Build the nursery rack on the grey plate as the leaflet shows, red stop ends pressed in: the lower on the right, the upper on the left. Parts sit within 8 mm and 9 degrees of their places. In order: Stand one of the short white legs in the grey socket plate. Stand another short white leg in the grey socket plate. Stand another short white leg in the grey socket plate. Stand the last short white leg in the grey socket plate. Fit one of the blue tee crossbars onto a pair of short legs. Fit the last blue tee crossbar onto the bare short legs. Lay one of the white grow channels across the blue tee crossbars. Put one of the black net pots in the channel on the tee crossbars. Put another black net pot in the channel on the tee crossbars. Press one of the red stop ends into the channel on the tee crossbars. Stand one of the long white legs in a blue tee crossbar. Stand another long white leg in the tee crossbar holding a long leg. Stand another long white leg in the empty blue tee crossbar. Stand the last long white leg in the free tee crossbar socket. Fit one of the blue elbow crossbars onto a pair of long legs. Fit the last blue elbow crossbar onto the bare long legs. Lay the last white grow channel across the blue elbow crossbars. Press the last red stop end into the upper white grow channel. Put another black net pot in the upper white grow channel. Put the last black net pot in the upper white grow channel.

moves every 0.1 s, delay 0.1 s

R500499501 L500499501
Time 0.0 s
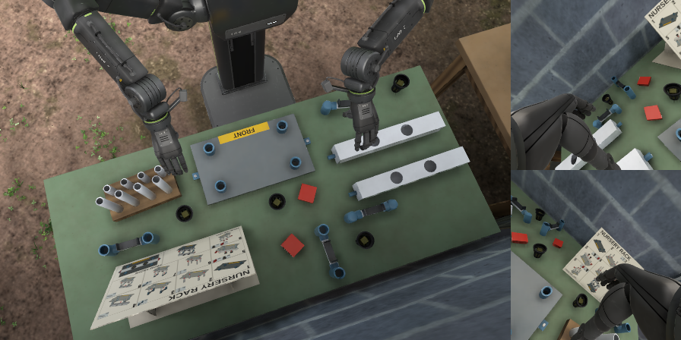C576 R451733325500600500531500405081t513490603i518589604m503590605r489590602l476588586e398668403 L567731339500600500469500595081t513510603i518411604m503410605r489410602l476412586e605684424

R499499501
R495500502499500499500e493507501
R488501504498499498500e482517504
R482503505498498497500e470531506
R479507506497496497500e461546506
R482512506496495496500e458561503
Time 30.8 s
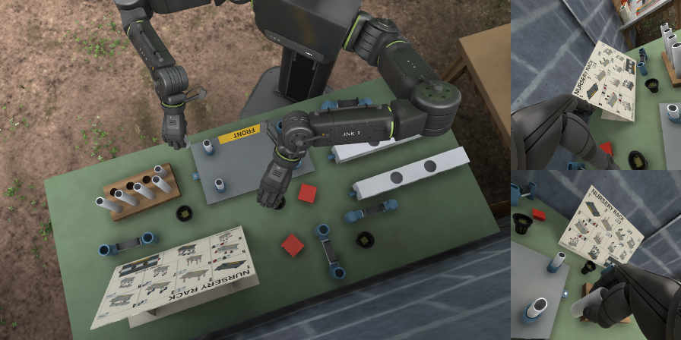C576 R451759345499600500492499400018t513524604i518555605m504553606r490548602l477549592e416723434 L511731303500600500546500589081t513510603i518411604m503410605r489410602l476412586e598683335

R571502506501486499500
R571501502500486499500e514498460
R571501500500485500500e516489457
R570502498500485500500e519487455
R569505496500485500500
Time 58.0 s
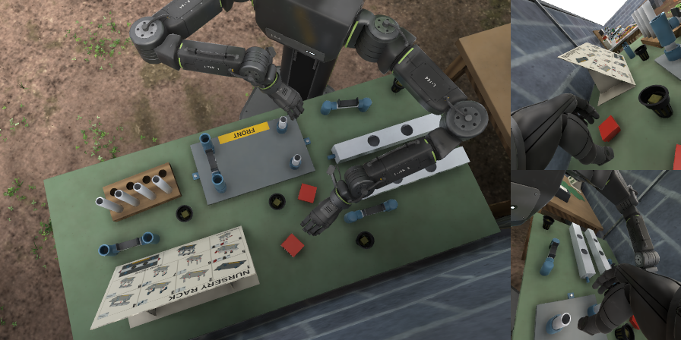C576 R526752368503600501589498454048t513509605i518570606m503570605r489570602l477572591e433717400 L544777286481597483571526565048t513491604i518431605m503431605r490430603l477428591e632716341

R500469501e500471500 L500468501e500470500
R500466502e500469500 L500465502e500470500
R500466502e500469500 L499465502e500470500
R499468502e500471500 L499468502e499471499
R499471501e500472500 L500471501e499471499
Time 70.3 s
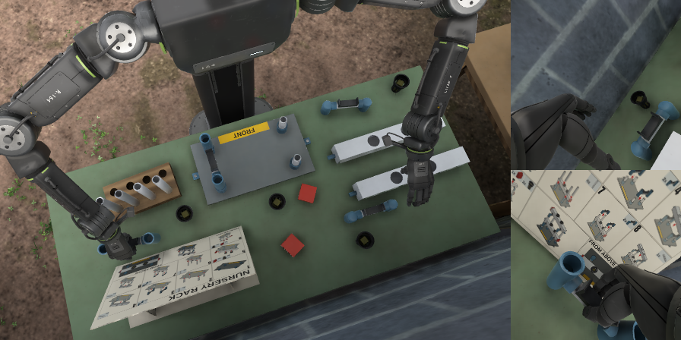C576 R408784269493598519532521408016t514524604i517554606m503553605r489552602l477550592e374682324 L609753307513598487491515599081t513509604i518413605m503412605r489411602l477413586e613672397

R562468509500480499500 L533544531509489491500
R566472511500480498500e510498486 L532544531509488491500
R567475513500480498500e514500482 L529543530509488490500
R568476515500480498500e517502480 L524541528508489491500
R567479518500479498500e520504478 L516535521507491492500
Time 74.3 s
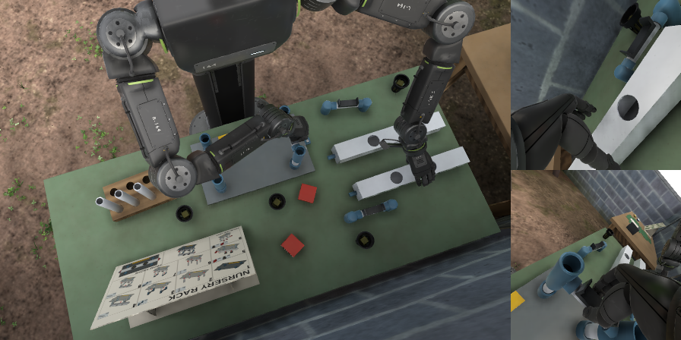C576 R530770352491599492591511539017t513523605i517553606m504552605r489551602l478548591e454705304 L628783326532594511468500595081t513509604i518413605m503412605r489411602l477413586e610683390

hold
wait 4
R498499500
hold
hold
hold
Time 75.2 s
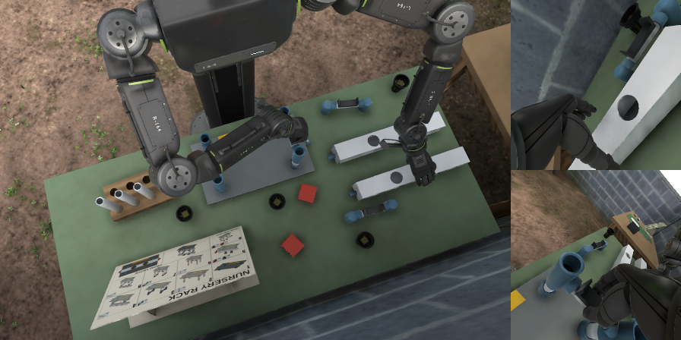C576 R530771352491599492591511539017t513523605i517553606m504552605r489551602l478548591e454706305 L628783326532594511468500595081t513509604i518413605m503412605r489411602l477413586e610683390

R498505500
R498510500
R498514501
R499514501
R499510501t498522492i500487495m500495498l500499500
hold
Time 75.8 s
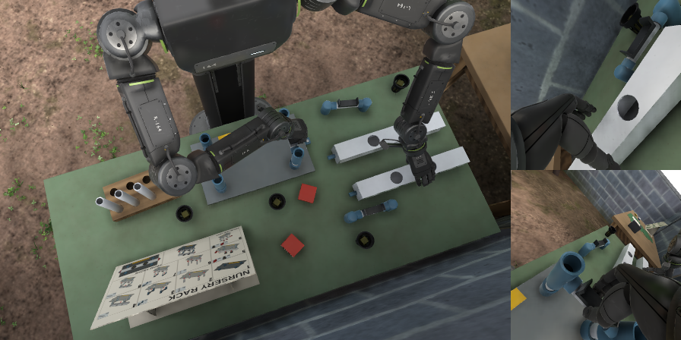C576 R530775352491599492591511539017t513523605i517553606m504552605r489551602l478548591e453708306 L628783326532594511468500595081t513509604i518413605m503412605r489411602l477413586e610683390

hold
hold
Rt499511497i500493498m500497499r500499499l500499500 L499504499
R499499500t500499500i499500500m500499500r500499500l500500499 L499509498500500499500
R499498500i500501500m500501500r500501500l500501500 L499515498
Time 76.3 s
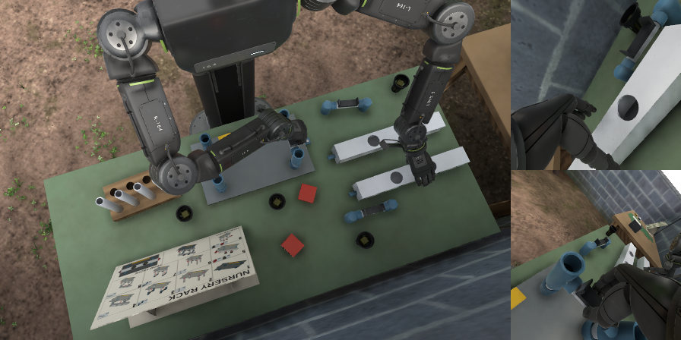C576 R530776352491599492591511539017t513523605i518553606m504552606r489551602l477548592e453709306 L629784325532594511468500595081t513509604i518413605m503412605r489411602l477413586e610683390

Rt500499500i500502500m500502500r500502500l500502500 L498519499
R499498501t499499500i500502500m500503500r500503500l500503500 L499522500
R498497501t499498500i500503500m500503500r500503500l500504500 L498522501
Rt499493500i500508500m500508500r500510500l500511500 L499515501
Rt500489500i500513500m500513500r500515500l499515501
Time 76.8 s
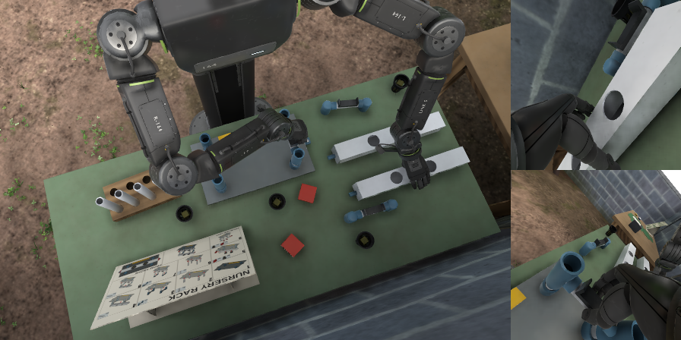C576 R530775352491599492591511539024t513520605i518557606m504556606r489554602l477552591e453708306 L628793325533594511468500595081t513509604i518413605m503412605r489411602l477413586e608689386

Rt500485499i500516499m500517499r501514501l499521500 L499501500
Rt500483499i500517499m500518499r500519500l499518499
Rt500485500i500514500m500515500r500516500l501514497
Rt500491500i500509500m500509500l501508497
Rl500505498
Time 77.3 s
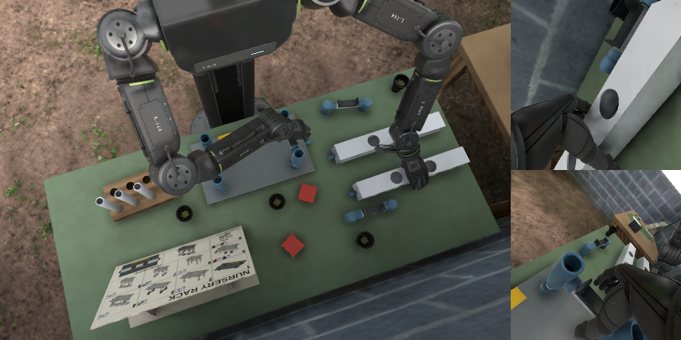C576 R530775352491599492591511539069t513498605i518580606m503580605r489580603l477578591e453708306 L628794325533594511468500595081t513509604i518413605m503412605r489411602l477413586e607690385

hold
hold
L498498500
hold
hold
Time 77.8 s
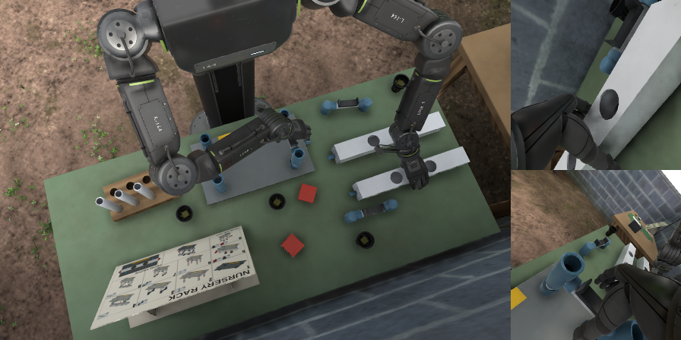C576 R530775352491599492591511539072t513497604i518582605m503582605r489582602l476582589e453708306 L628794325533594511468500595081t513509604i518413605m503412605r489411602l477413586e607690385

hold
R499492501 L499500501t500494501i500502500m500502500r500503500l500502501
R499484500 Lt500488501i500507500m500508500r500509500l500506503
R497473496500499499500 Lt500486501i500510500m500511500r500512500l500508504
R493466490501498499500e494475483 Lt500488500m500511500r500512500l500507503
R487465478501497499500 Lt500489500i500509500m500512500r500512500l500508503
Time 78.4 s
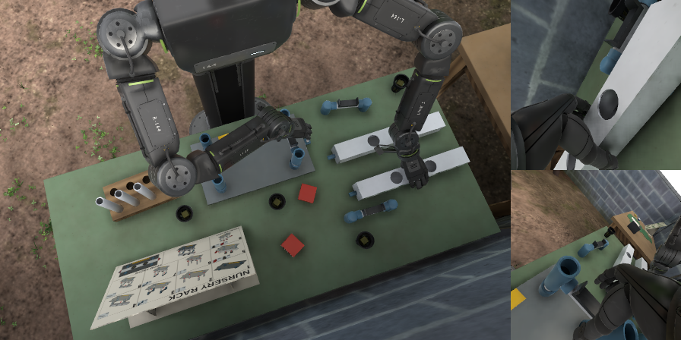C576 R530771352492599491591511539072t513497604i518582605m503582605r489582602l476582589e453706305 L628794325533594511468500595066t513499605i518421606m503419605r490419602l477418589e607690385

R480468466502496499500 Lt500495500i500511500m500512500r500511500l500509502
R473475455502496499500 L499499500t500495500i500501500m500499500r500501500l500505501
R468482449502495499500 Lt500482498i500503500m500499499r500501500
R462489448502496499500 Lt501468494i500508500m500501499r500502500
R458495449502496499500 L499497501t502465491i499515499m500507499r500504500
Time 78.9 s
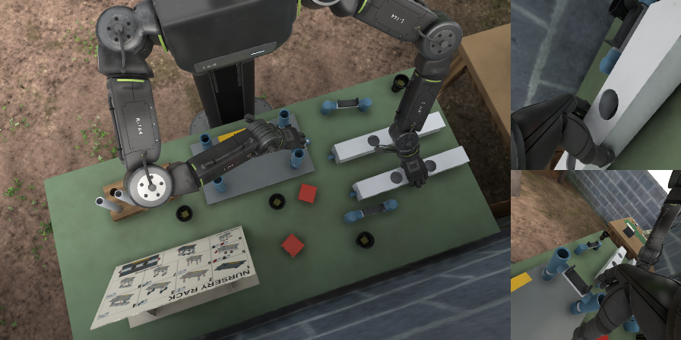C576 R522759337494600493589509544072t513497604i518582605m503582605r489582602l476582589e441692295 L628794325533594511468500595053t513493605i518427606m503427605r489428602l477428592e607690385

R455501452502496498500 L498489501500501500500t502468492m500509499l500503501
R452505454501496498500 L497477500500504500500t502468491i499519497m500511498
R449509457501496499500 L490462498500509500500
R447512459501496499500 L482450496500515500500t500468491i500520498r501506500l501501500
R446513461501497499500 L472443493500520500500t499468491m501510499
